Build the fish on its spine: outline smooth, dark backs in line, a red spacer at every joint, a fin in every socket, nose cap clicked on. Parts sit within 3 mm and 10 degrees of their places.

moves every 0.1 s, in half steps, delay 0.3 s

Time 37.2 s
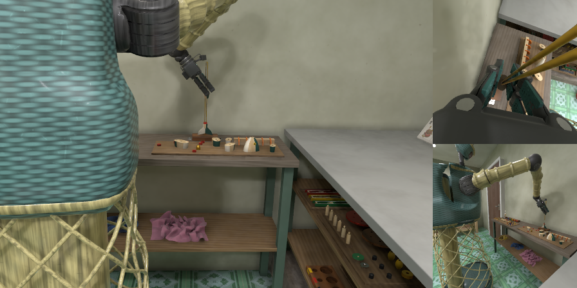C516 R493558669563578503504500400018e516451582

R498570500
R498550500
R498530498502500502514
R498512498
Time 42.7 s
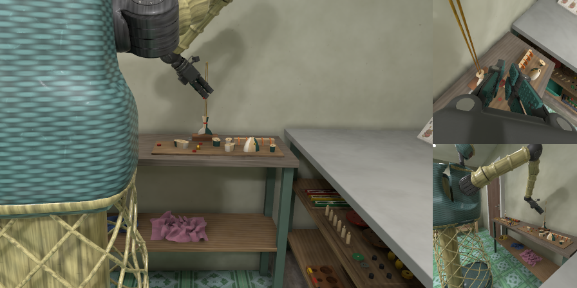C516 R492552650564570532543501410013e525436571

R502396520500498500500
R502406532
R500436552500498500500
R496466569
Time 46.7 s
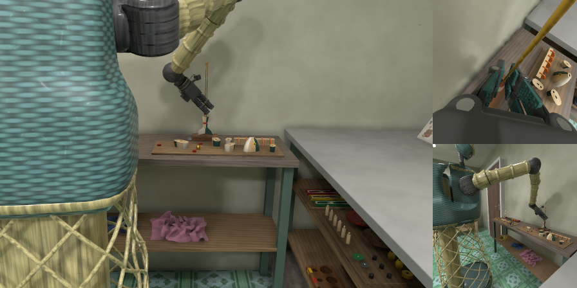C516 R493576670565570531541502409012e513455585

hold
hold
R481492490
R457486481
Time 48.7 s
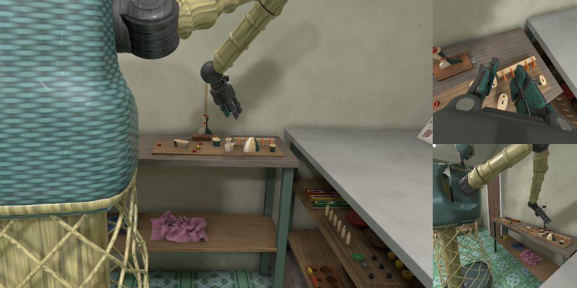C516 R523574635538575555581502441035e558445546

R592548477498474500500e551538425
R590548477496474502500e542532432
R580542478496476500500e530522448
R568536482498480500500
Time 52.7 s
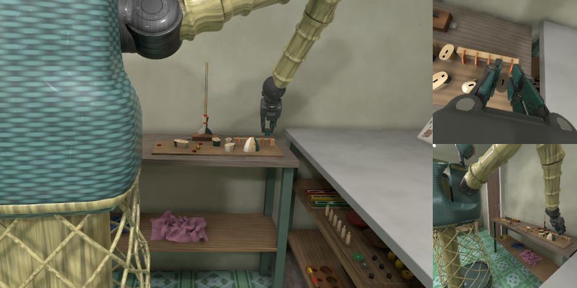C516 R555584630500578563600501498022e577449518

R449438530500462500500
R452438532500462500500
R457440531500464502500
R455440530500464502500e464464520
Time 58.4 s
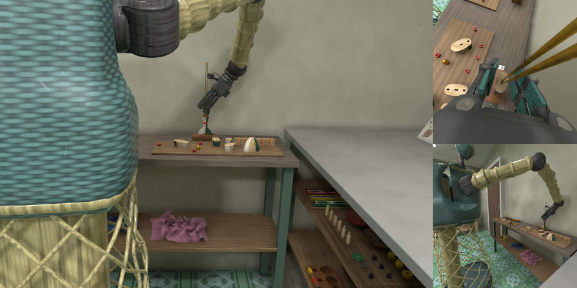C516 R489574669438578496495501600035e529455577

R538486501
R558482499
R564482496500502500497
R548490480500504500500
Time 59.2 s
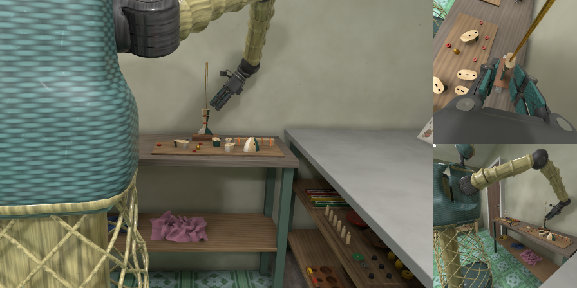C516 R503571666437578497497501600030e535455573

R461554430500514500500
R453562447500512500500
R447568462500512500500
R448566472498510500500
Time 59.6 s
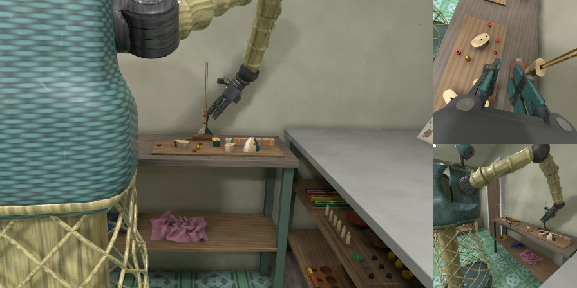C516 R499579650437578503506501600026e543449564

R455556477500508500500
R468542484500506500500
R481524490500506502500
R491510495
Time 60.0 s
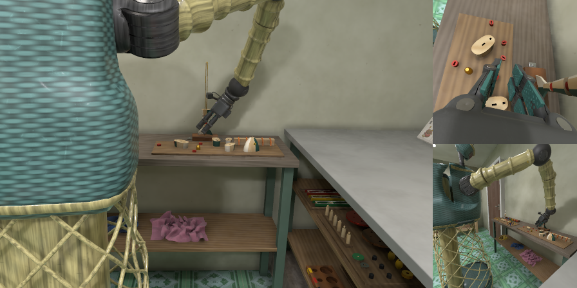C516 R488593642438578508514501599026e545454564

hold
R498498498
hold
R498502500
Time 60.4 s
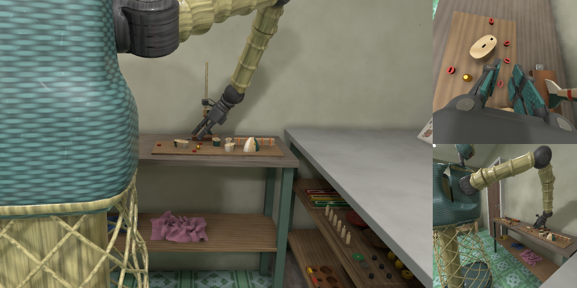C516 R485598640437577510517501598026e546459565

R498512500
R498522500e491510511
R500524500e493514511
R500518500e499514506
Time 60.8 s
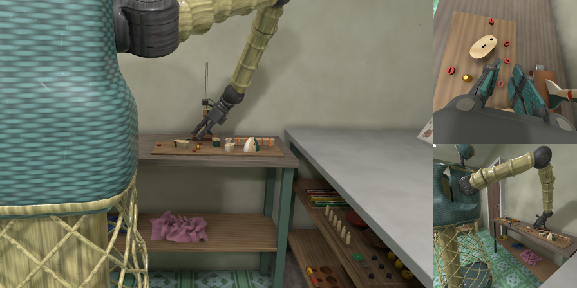C516 R485599640437577510517501598026e546459565

R500510498e500508502
Re500502500
R498498500500498498500
R498498500500498498474
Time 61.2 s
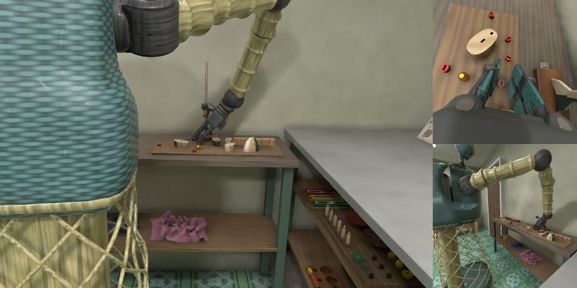C516 R485603640437577510517501598026e545462567

R498498500500500500500
hold
hold
hold
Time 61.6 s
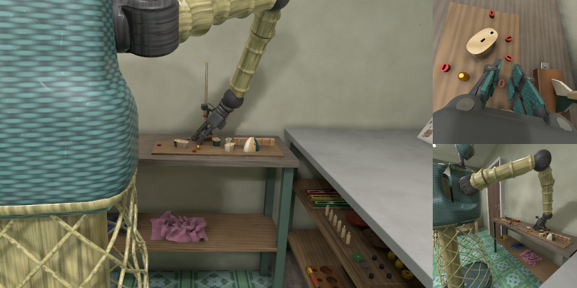C516 R485603640438578509517501599016e544462568

hold
R500476498
R500448498
R500420500
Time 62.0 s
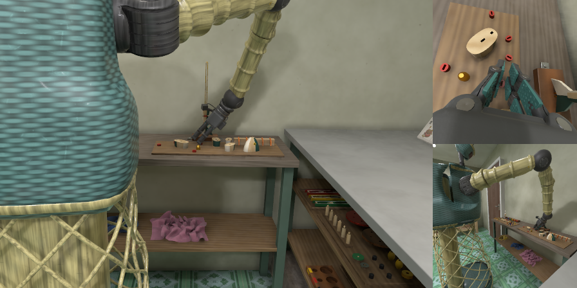C516 R485603640438578510517501599012e545462568

R498400502500498500500
R501390510500496500500
R504390514498494500500
R504390518498492500500e477426479
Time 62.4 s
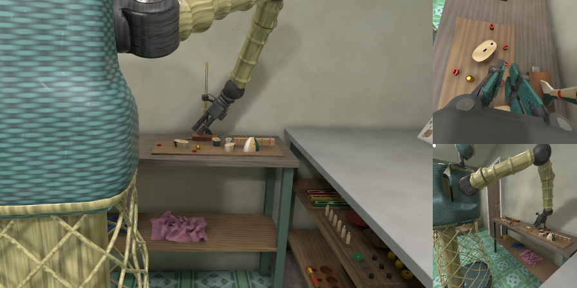C516 R485593640438577510517501599012e545454564

R505390522500492500500
R505392522500492498500
R505392522500492500500
R505394522500492500500e479450480
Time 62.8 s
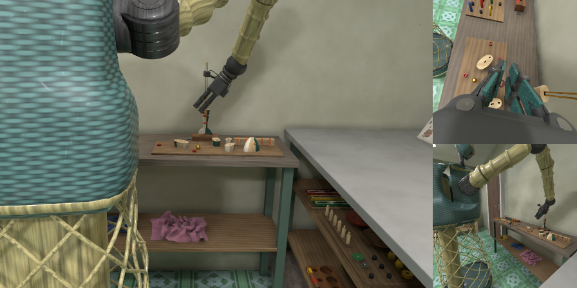C516 R486566643437577507513501599012e543437558

R507394521498492500500e476452483
R505392522498492500500e478456483
R503392524500492500500e480462484
R504396530500492500500e477470493
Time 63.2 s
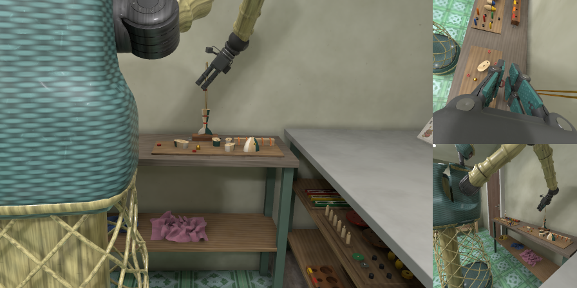C516 R488542648437578504507501600012e539425553

R503406540500492500500e475482507
R499434561500492500500e470506532
R497466573500492500500e466526552
R496490563500494502500e472532550
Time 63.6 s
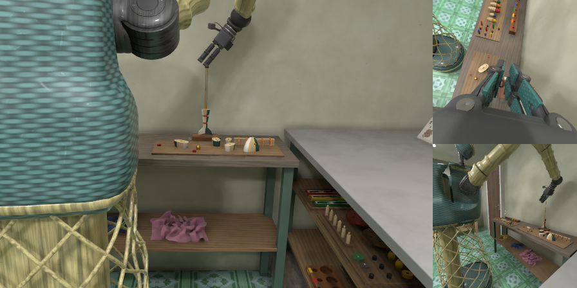C516 R489519654437578500501501600012e534416550

R495500543e482524534
R496500519
R498498502
hold
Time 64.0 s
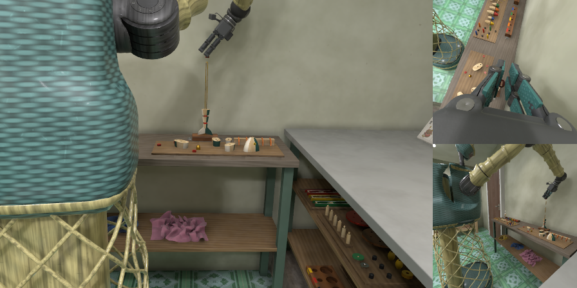C516 R489512668437577496496501600012e527419558

hold
R498502500
R500500500
R500506500
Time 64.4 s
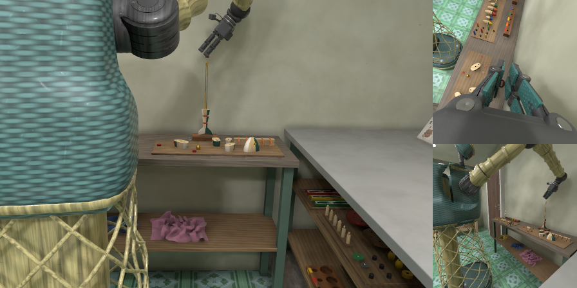C516 R489512669437577497496501600012e526421560

R498520500
R498528500
R498524500
R500514498
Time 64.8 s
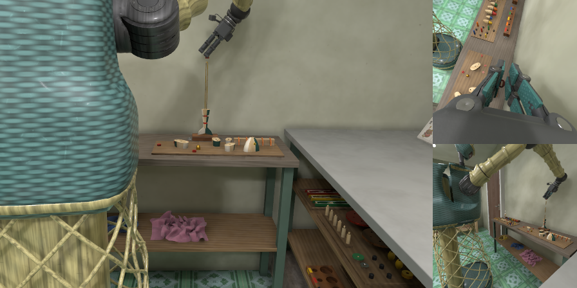C516 R489513669437577497496501600012e526421561

hold
R498506500
hold
R498498500500498498500
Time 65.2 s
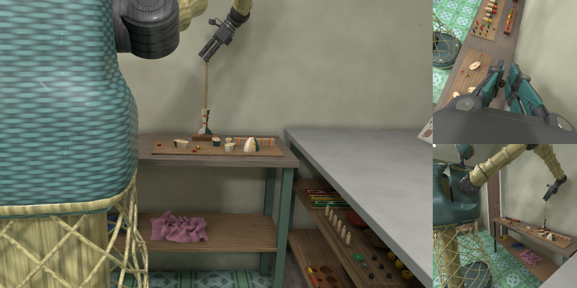C516 R489517669437577497496501600012e527423562

hold
R498498500500500500500
R500510500
R500528500
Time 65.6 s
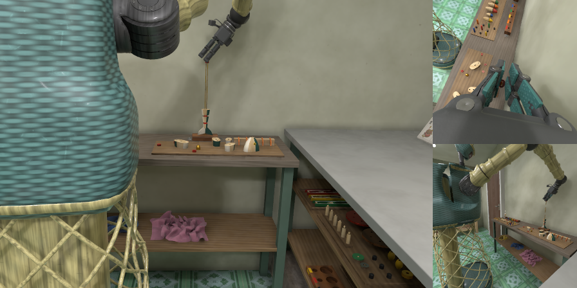C516 R489518669437578496495501600012e526424562

R498550500
R498570500
R498582500
R500584500
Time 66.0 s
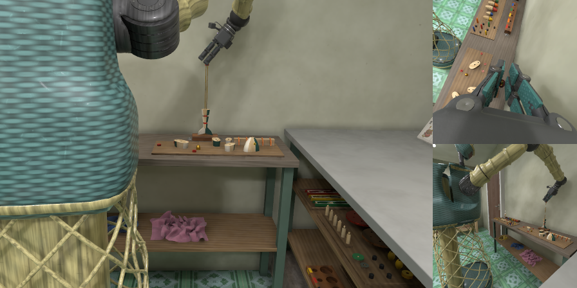C516 R489522669437578496495501600012e527425563

R500584500
R498584498e499542524
R498584498e497542525
R498584498e499546524
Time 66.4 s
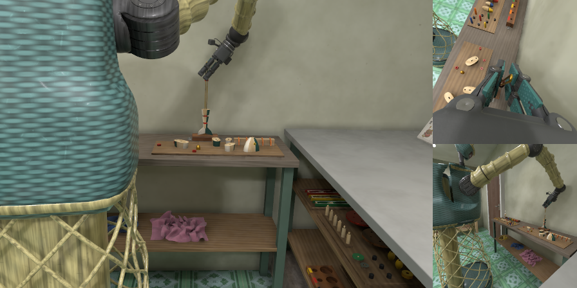C516 R489540669437577496495501600012e528433567

R498578500
R500568500
R500550500
R500534498
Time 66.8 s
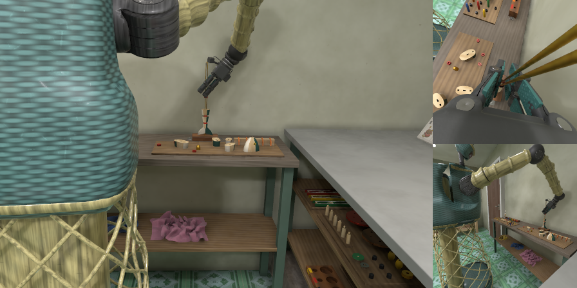C516 R489559669437578496495502600012e528444573

R498518498500500500513
R498506500
hold
hold
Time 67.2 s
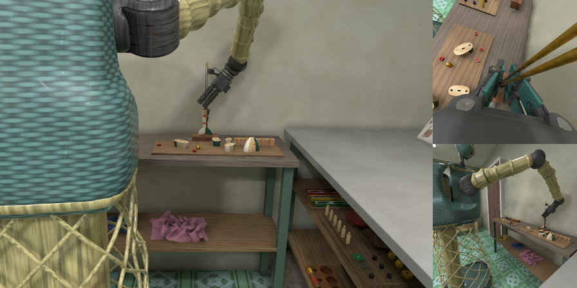C516 R489569669437577496495501600012e528451576

hold
hold
R520496500
R542492501
R561492501500504500500
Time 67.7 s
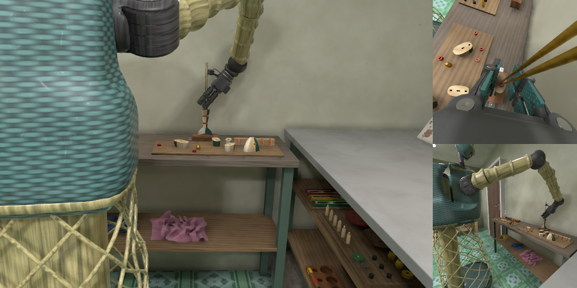C516 R489570669437577496495501600025e528452576

R566494498500508500500
R555502491500520500500
R537510485500530502503e536484465
R522512479502534502500e536480465
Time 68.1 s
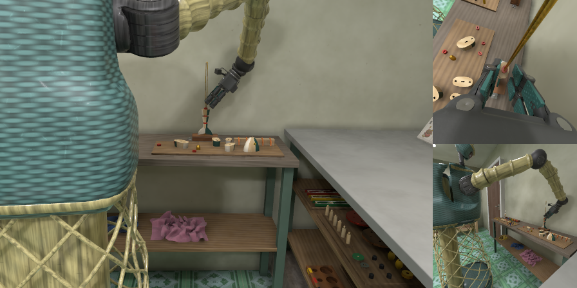C516 R499569669437577497497501600026e532453575

R511516478502536502500
R508516481500536502500
R508518481500536502500
R508518479500536502500
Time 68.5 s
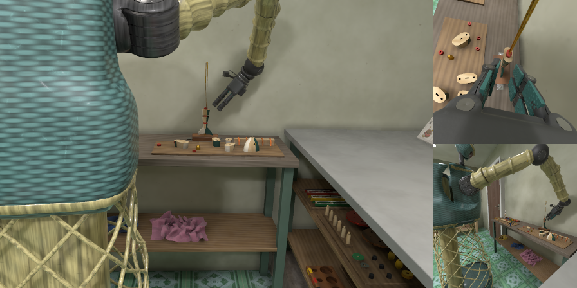C516 R506571666437576512520501598029e540451568

R508516479502536502503
R508516479502536502500
R508516479502536502500
R508518479500536502500
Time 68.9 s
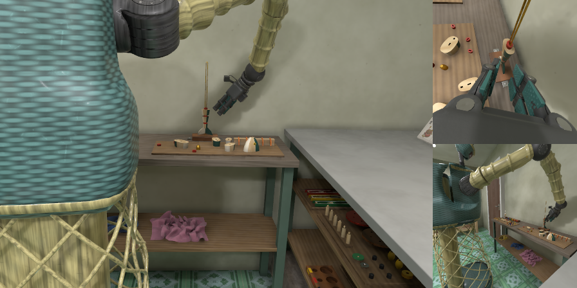C516 R508575662441575530546501589031e547448560

R508518481502536502500
R508516481502536502500
R508516479502536502503
R508518479502536502500
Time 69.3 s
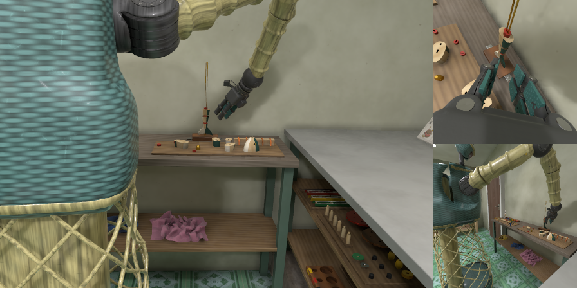C516 R510579657451574546569501572032e555449552

R508520479502536502504
R508518479502536502500
R508516479502536500505e547564454
R509518479502536500500e545572454
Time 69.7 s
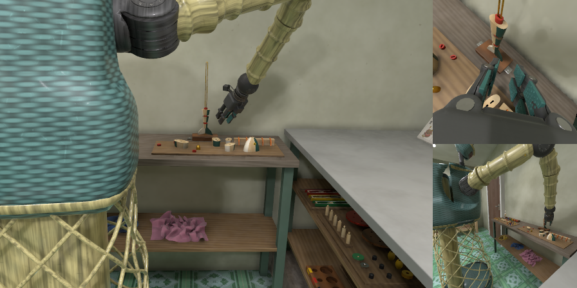C516 R512584653464573559586501551032e565455543

R509518479502536502500e536568461
R509518479504534502500
R508516479504534500500
R508516479504536500500
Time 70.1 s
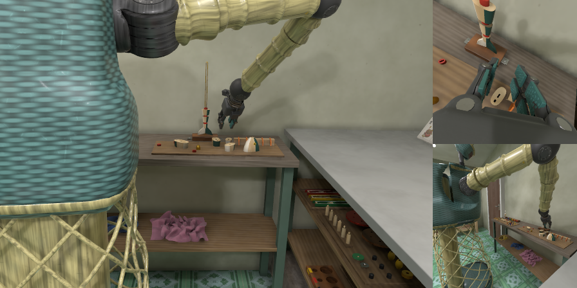C516 R514588648482572567597501525037e574468534

R506516479502534500503
R504514483502526500500
R503508490502518500500
R501504494502510500500
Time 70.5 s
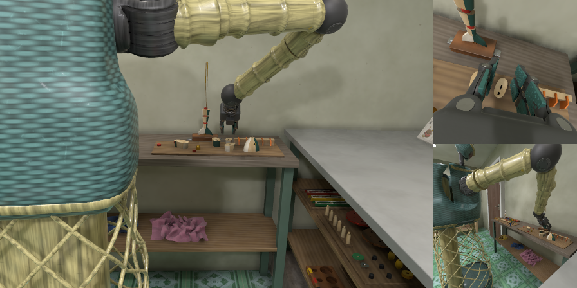C516 R516592644501570571600501498037e578479530

hold
hold
hold
hold
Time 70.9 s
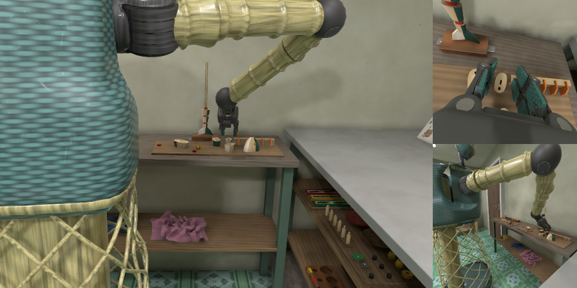C516 R517594642509569571599501486040e578481531

hold
R500510500
R498522500500502500500
R498524498
R500518498
R500510500
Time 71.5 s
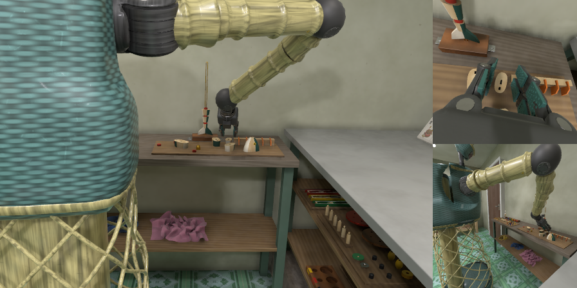C516 R517595642509569571599501486040e578482531

hold
hold
R500498498498500500460
hold
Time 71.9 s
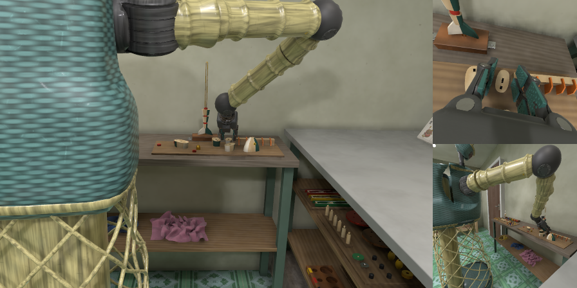C516 R517599642509569571599501486040e576483534

hold
hold
hold
hold
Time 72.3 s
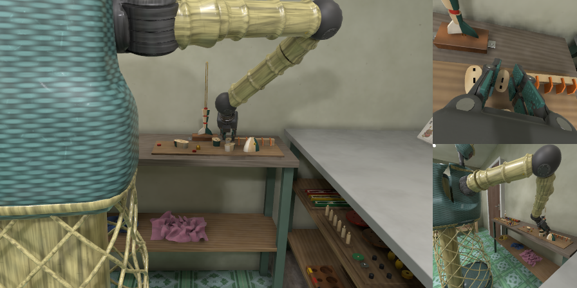C516 R517599642509570571599501486026e576483534

R498478500e506498487
R496454502502502500500
R493432505500512500500
R483418510500524500500
R476412517500532498500e481462528
R474412519500536498500
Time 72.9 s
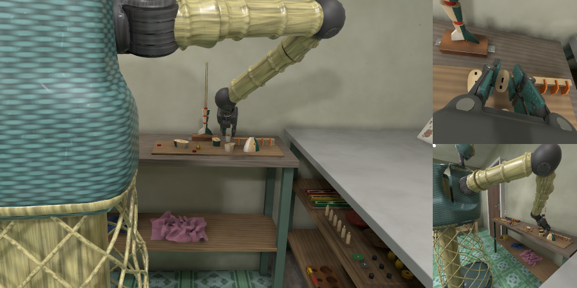C516 R517592642511570571599502484026e578482531

R474412519500538500500
R474412519500538500500
R472410520500538498500e459454547
R472410520500538498500
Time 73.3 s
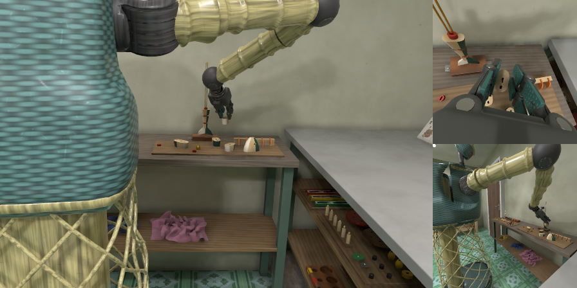C516 R513573645527570566592501461026e574473536

R474412517500538498500
R474410517500536500500
R472410520500536500500
R472412518500538498500e445458545
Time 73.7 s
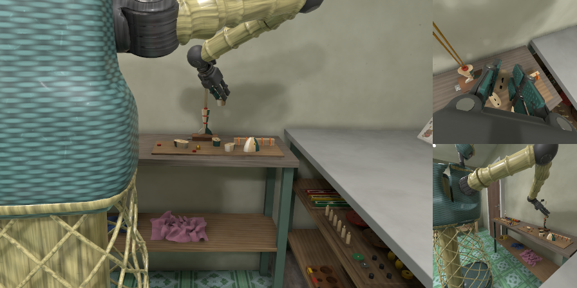C516 R508556649542570558580501440026e566464546

R472410520500538498500
R472412520500538500500
R472410518500538500500
R472412518500536498500
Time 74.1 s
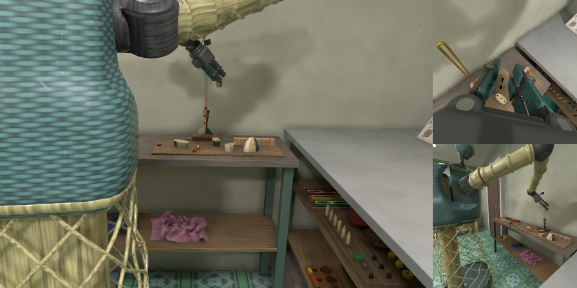C516 R502535653558570542558501418026e555453555

R472416522500536498500
R471428528500536500500e420446534
R475448541500534500500e403438534
R478462549500528498500e408458537
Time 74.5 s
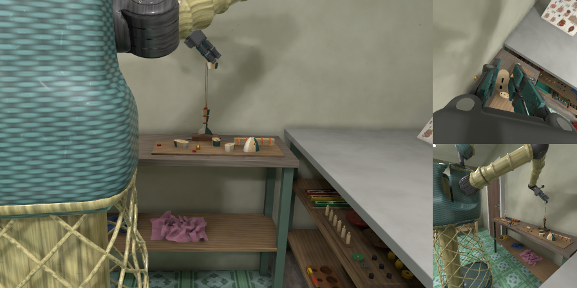C516 R497515657568570524533501405026e542444563

R481478541502520498500e431480531
R489490528502512500500e454488520
R497496512
R500498502
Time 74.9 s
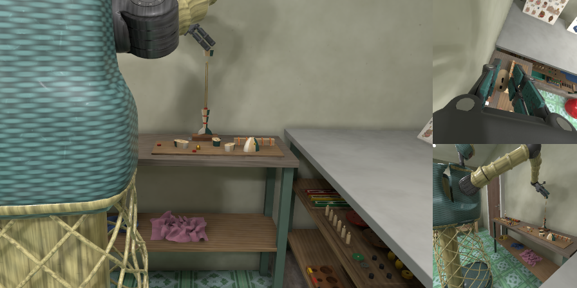C516 R491505666572569506509500400026e523433571

R500500500500500500500
hold
hold
hold
